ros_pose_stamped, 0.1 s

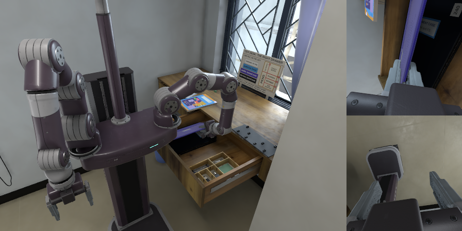R 255 -275 1066, 1 0 -100, 0 -100 0, 94. L -65 509 898, -85 0 -53, 53 0 -85, 16. Base. Camera 792 -205 1696, -73 43 -54, 51 86 -1
right_pose: {position: {x: 0.2548, y: -0.2753, z: 1.0657}, orientation: {x: 1.000, y: 0.000, z: 0.004, w: 0.002}}
right_gripper: {position: 0.0940}
left_pose: {position: {x: -0.0654, y: 0.5089, z: 0.8979}, orientation: {x: -0.621, y: -0.617, z: 0.342, w: 0.343}}
left_gripper: {position: 0.0164}
base: {forward: 0.0000, left: 0.0000, turn_left: 0.000}

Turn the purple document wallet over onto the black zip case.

right_pose: {position: {x: 0.2550, y: -0.2754, z: 1.0655}, orientation: {x: 1.000, y: 0.000, z: 0.004, w: 0.002}}
left_pose: {position: {x: -0.0549, y: 0.5085, z: 0.8765}, orientation: {x: -0.621, y: -0.616, z: 0.342, w: 0.343}}
left_gripper: {position: 0.0224}
